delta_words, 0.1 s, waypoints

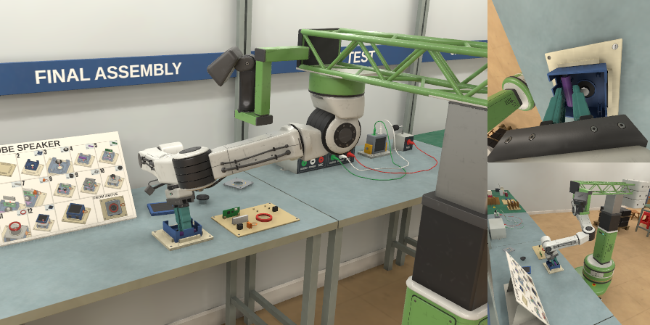R -163 691 1441, 20 94 -29, -52 35 78, 19. Base. Camera 732, 1 31 95, 100 -3 0

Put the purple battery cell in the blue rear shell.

R left 2 up 21 away 5 tipaway 1 B500500500
